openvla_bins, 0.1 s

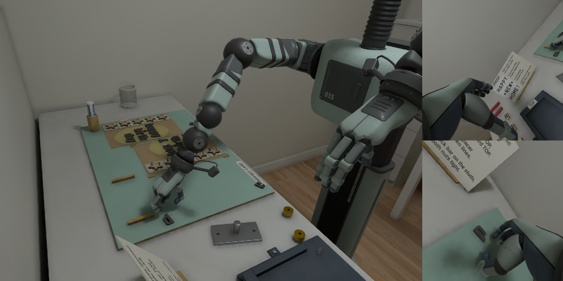R -116 183 773, -4 86 51, -78 29 -55, 21, tips 14 16 91, 14 63 92, 5 36 62, -9 34 55. L 200 41 420, -5 86 51, 87 -21 44, 81, tips 13 10 103, 18 -89 104, 3 -89 105, -11 -90 102. Base. Camera 584, 5 -86 -50

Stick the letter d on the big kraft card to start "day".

128 131 123 128 127 128 66 128 128 128 128 128 128 128 128 128 128 128 128 128 128 128 128 128 128 255 128 128 128 128 128 128 128 128 128 128 128 128 128 128 128
